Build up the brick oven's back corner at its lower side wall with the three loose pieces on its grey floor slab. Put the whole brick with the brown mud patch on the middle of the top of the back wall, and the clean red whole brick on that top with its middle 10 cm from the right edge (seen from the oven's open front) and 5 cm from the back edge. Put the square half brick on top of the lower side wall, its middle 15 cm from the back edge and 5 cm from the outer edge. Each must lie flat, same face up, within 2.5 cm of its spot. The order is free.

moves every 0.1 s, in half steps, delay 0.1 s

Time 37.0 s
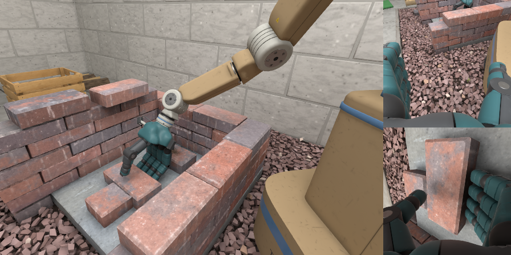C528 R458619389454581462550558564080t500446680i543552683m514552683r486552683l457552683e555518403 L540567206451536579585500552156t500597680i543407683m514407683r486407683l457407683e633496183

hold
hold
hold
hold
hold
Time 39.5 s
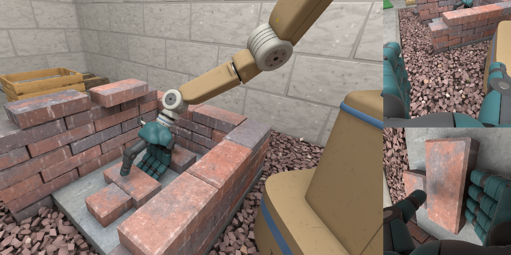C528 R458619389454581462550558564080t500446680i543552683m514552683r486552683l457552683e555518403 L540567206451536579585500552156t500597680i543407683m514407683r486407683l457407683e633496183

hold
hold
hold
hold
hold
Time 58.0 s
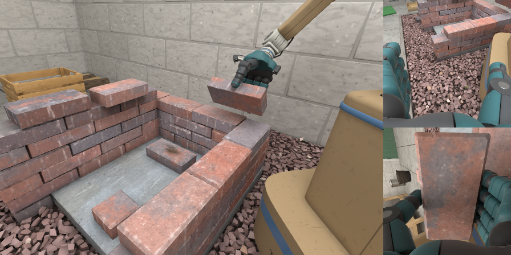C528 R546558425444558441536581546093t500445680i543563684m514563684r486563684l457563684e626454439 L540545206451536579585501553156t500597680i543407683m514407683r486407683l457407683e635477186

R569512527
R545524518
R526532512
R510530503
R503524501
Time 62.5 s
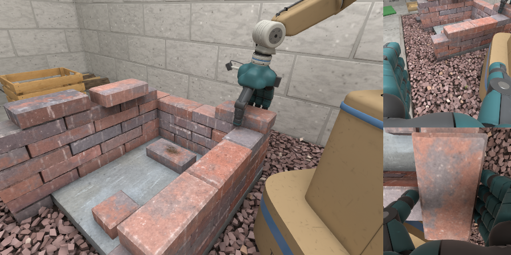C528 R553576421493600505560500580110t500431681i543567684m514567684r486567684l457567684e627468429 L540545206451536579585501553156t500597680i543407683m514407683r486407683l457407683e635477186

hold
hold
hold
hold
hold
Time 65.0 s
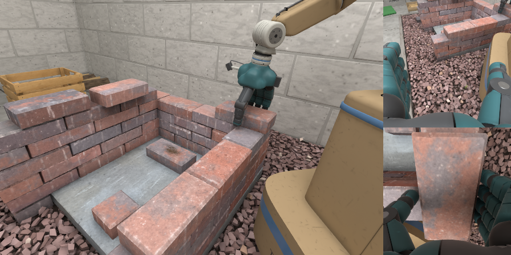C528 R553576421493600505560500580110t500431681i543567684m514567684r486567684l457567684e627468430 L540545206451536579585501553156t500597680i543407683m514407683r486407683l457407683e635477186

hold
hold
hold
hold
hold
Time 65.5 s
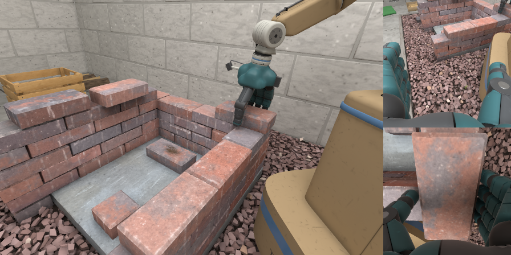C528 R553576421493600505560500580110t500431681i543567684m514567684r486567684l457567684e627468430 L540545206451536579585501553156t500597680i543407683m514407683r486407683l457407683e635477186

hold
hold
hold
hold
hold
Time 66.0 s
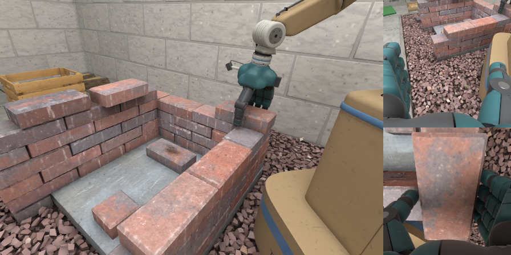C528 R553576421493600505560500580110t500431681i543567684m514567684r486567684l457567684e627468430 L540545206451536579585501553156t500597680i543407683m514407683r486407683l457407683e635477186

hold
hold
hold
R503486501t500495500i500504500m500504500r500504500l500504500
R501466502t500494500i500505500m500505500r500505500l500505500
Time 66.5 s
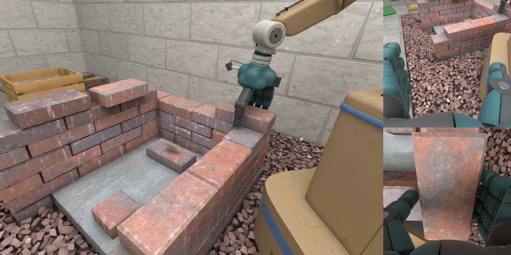C528 R553576421493600505560500580110t500431681i543567684m514567684r486567684l457567684e627468430 L540545206451536579585501553156t500597680i543407683m514407683r486407683l457407683e635477186

R492450501
R475444502
R446454504
R419474505
R405492506
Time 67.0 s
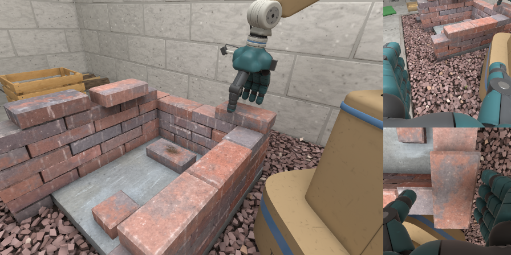C528 R544563421493600505560500580120t500426681i543571684m514571684r486571684l457571684e620458439 L540545206451536579585501553156t500597680i543407683m514407683r486407683l457407683e635477186

R400500506
R400506506
R403508507
R405510506
R402512505
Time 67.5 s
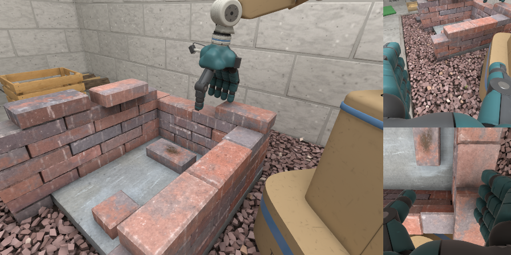C528 R517563423494600505560500580120t500426681i543571684m514571684r486571684l457571684e600470438 L540545206451536579585501553156t500597680i543407683m514407683r486407683l457407683e635477186

R405520506
R406526506
R415540505
R425552503
R442558504
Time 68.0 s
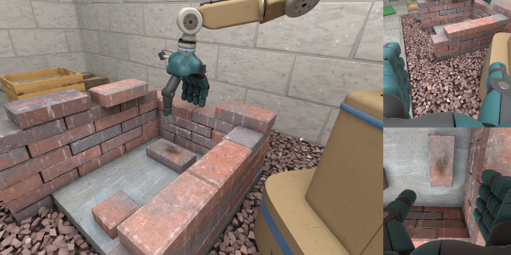C528 R493570425494600504560500580120t500426681i543571684m514571684r486571684l457571684e577482427 L540545206451536579585501553156t500597680i543407683m514407683r486407683l457407683e635477186

R458556502503500503500
R473548503
R484534502
R494518500
hold
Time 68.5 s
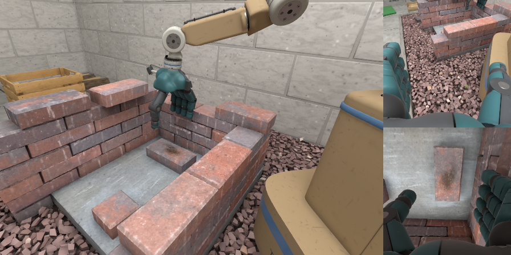C528 R482583425493600505560500580120t500426681i543571684m514571684r486571684l457571684e564488416 L540545206451536579585501553156t500597680i543407683m514407683r486407683l457407683e635477186

hold
hold
hold
hold
R500502500
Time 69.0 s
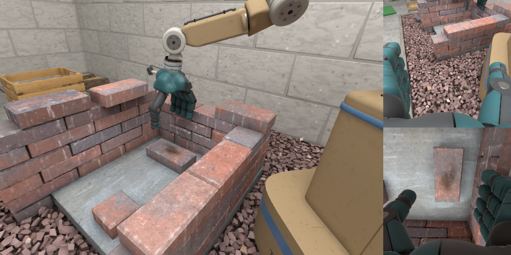C528 R482583425493600505560500580120t500426681i543571684m514571684r486571684l457571684e564488415 L540545206451536579585501553156t500597680i543407683m514407683r486407683l457407683e635477186

R503512501e495508498 L503512501502500499500e494510500
R504528501e496524499 L504528501e493522498
R504544501499500498500e494538502 L504542501e494534496
R503552501e492544501 L502550499500500500500e492540496
R503552501e494544500 L500552500e490542497
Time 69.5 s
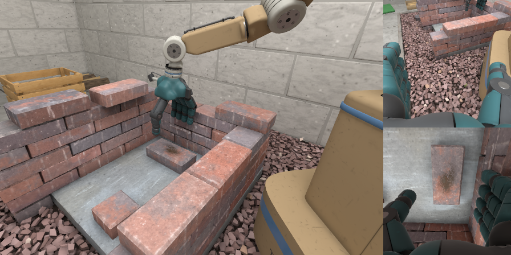C528 R483589426494600505560500580120t500426681i543571684m514571684r486571684l457571684e564493416 L541550206451536579585500553156t500597680i543407683m514407683r486407683l457407683e635482186

R501546502e496542501 L500548500e490538497
R500542500e495540504 L500544500e494536494
R500540500e496540506 L500540500e495532493
R500540500e496540506 L500540500e495532493
R500538500e496538508 L500538500500500500500e495532491
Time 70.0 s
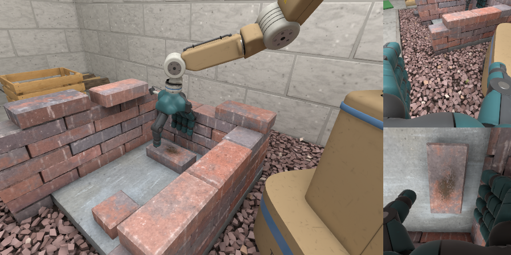C528 R483603426494600505560499580120t500426681i543571684m514571684r486571684l457571684e563505417 L541564206451536579585500553156t500597680i543407683m514407683r486407683l457407683e633492185

R497530497e497536510 L498532501e496526489
R496518499501500502500e500528513 L498520501e500518487
L497506499501500502500
R498500501 L500500500
hold
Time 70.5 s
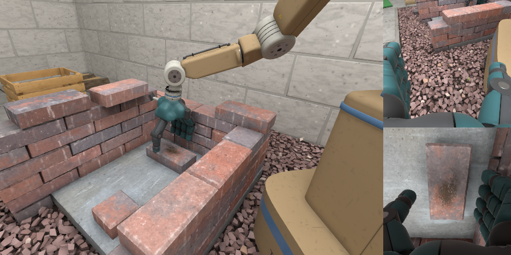C528 R482608426493600506560500580120t500426681i543571684m514571684r486571684l457571684e564512420 L540569206451535580585500552156t500597680i543407683m514407683r486407683l457407683e633498182

hold
hold
hold
hold
hold
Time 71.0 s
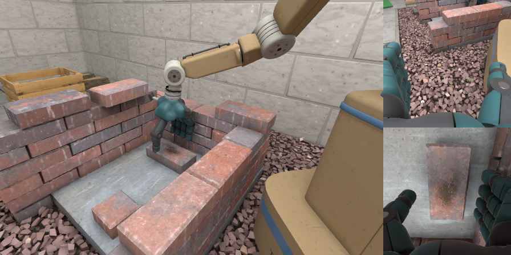C528 R482608426493600505560500580120t500426681i543571684m514571684r486571684l457571684e563512420 L540569206451535580585500552156t500597680i543407683m514407683r486407683l457407683e633498182

hold
hold
R503518497
R505534496498502501500
R506548494
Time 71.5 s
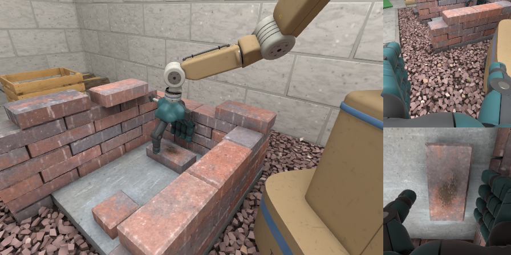C528 R483611425493600505560500580120t500426681i543571684m514571684r486571684l457571684e563513419 L540569206451535580585500552156t500597680i543407683m514407683r486407683l457407683e633498182

R505554496501502502500
R505554496
R502544499
R500532500
R500522500
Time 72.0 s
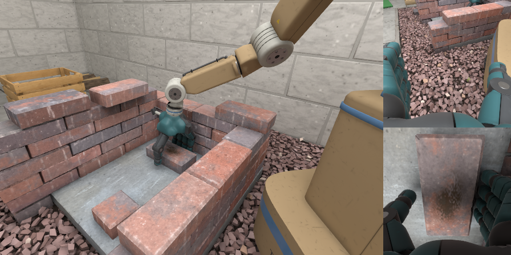C528 R483624425493600505561501579120t500426681i543571684m514571684r486571684l457571684e560517412 L540569206451535580585500552156t500597680i543407683m514407683r486407683l457407683e633498182

hold
hold
hold
R500502500
hold
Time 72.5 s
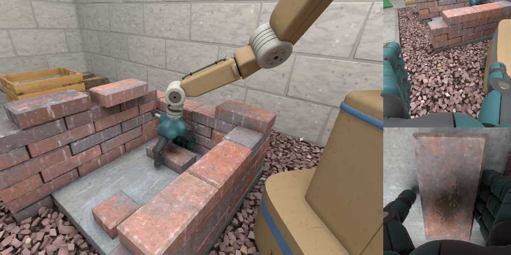C528 R483626425493600505561501579120t500426681i543571684m514571684r486571684l457571684e558518410 L540570206451535580585500552156t500597680i543407683m514407683r486407683l457407683e633498182

hold
hold
hold
hold
hold
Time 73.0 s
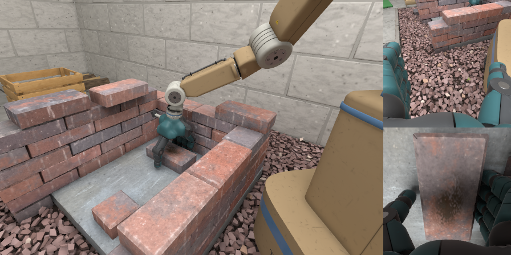C528 R483626425493600505561501579120t500426681i543571684m514571684r486571684l457571684e558518410 L540570206451535580585500552156t500597680i543407683m514407683r486407683l457407683e633498182

hold
hold
hold
hold
hold
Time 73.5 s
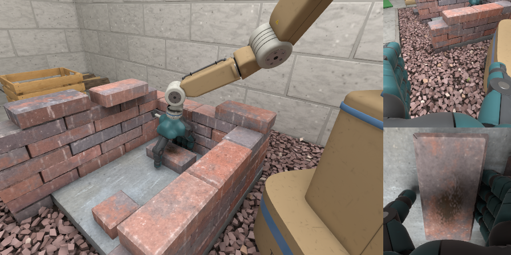C528 R483626425493600505561501579120t500426681i543571684m514571684r486571684l457571684e558518410 L540570206451535580585500552156t500597680i543407683m514407683r486407683l457407683e633498182

hold
hold
hold
hold
hold
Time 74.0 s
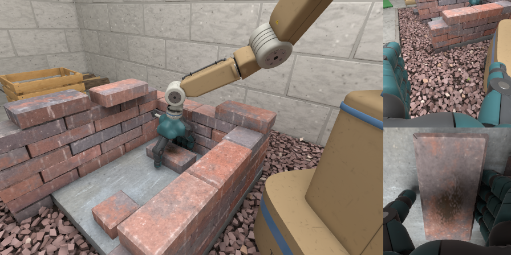C528 R483626425493600505561501579120t500426681i543571684m514571684r486571684l457571684e558518410 L540570206451535580585500552156t500597680i543407683m514407683r486407683l457407683e633498182

hold
hold
Rt500505500i500495500m500495500r500495500l500495500
Rt500510500i500489500m500489500r500489500l500489500
Rt500511500i500488500m500488500r500488500l500488500
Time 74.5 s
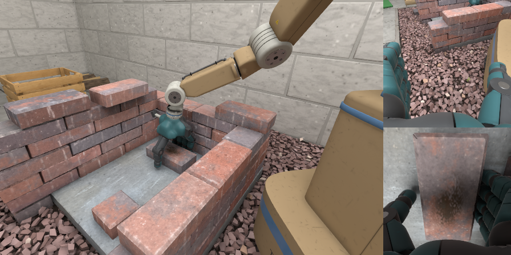C528 R483626425493600505561501579117t500427681i543570684m514570684r486570684l457570684e558518410 L540570206451535580585500552156t500597680i543407683m514407683r486407683l457407683e633498183

Rt500511500i500488500m500488500r500488500l500488500
Rt500511500i500501500m500501500r500501500l500501500
Rt500511500
Rt500502500i500499500m500499500r500499500l500499500
Rt500508500i500493500m500493500r500493500l500493500
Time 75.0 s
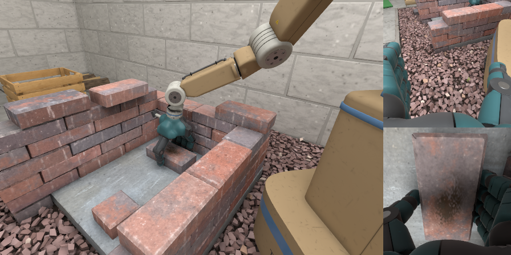C528 R483626425493600505561501579097t500440681i543563684m514563684r486563684l457563684e558518410 L540570206451535580585500552156t500597680i543407683m514407683r486407683l457407683e633498182

Rt500515499i500488500m500489500r500489500l500489500
Rt500517499m500490500r500490500l500490500
Rt500520498i500487500m500488500r500488500l500488500
R499500498t500520498
hold
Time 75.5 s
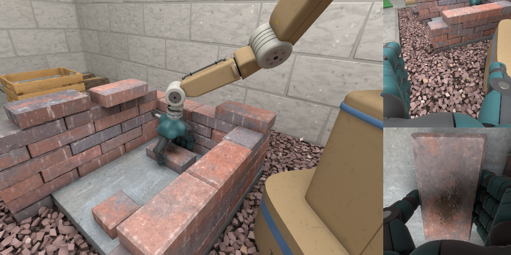C528 R484626425493600505561500579093t500441680i543560684m514560684r486560684l457560684e558518410 L540570206451535580585500552156t500597680i543407683m514407683r486407683l457407683e633498182

hold
hold
hold
R489500487
R480500473
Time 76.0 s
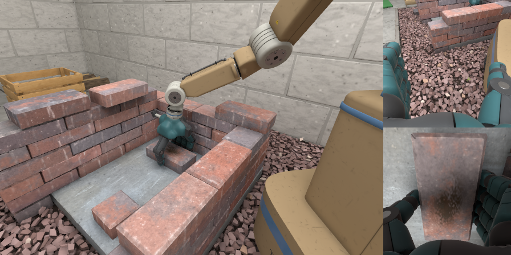C528 R484626425493600506561500579093t500441680i543560684m514560684r486560684l457560684e558518410 L540570206451535580585500552156t500597680i543407683m514407683r486407683l457407683e633498182

R465500455498500501500
R454500442
R449498433
R446498432m500486500r500486500l500486500
R449498435
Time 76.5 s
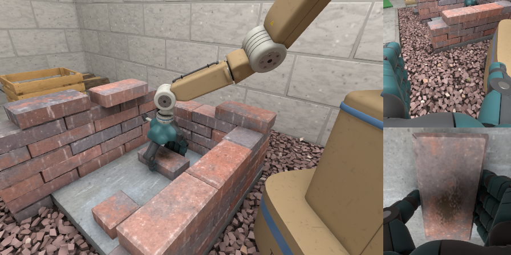C528 R476626416494600506562499579093t500443680i543561684m514561684r486561684l457561684e552519404 L540570206451535580585500552156t500597680i543407683m514407683r486407683l457407683e633498182

R450498437
R449498435
R450498437
R457498443
R468498456497500503500
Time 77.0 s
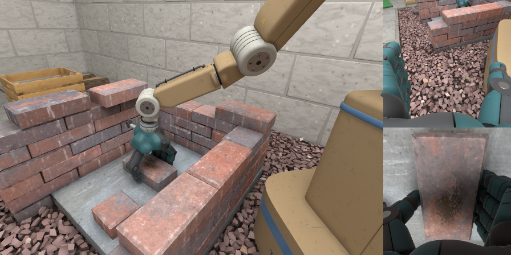C528 R464626400494600506562499579093t500443680i543561684m514561684r486561684l457561684e541520393 L540570206451535580585500552156t500597680i543407683m514407683r486407683l457407683e633498182

R483496476494500506500
R494492489489500510500
R503488503482500515500
R505484509475500519500
R510482511469500521500
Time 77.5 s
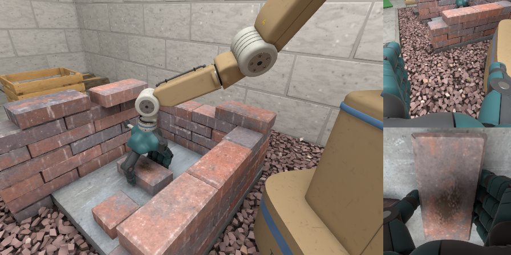C528 R462625397487599498562509578093t500441680i543560684m514560684r486560684l457560684e542520393 L540570206451535580585500552156t500597680i543407683m514407683r486407683l457407683e633498182

R514482514468498524500m500489499r500489499l500489499
R517484517467500527500
R517484519468500524500
R517486519468500524500
R515488518469500526500
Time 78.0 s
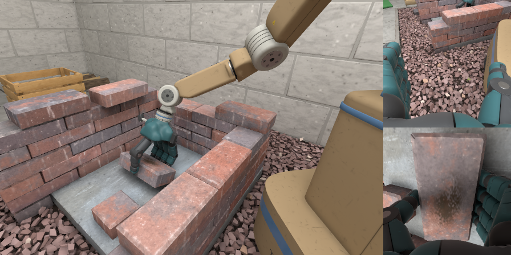C528 R464621400468590472556542571092t500441680i543559684m514559684r486559684l457559684e554519407 L540569206451535580585500552156t500597680i543407683m514407683r486407683l457407683e633498182

R509488507469500526500
R501490497471502525500
R493488487470502528500
R490482482470502528500
R492472488480502522500
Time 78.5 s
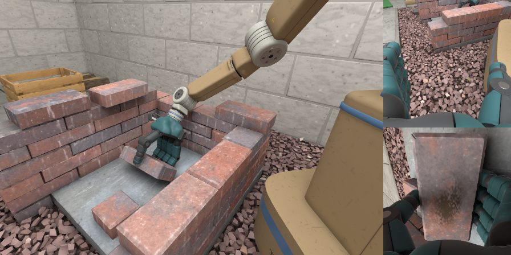C528 R465618401453572449546569556093t500441680i543560683m514560683r486560683l457560683e555517411 L540570206451535580585500552156t500597680i543407683m514407683r486407683l457407683e633498183

R494462494491502516500
R496458501495502510500
R502454506
hold
hold
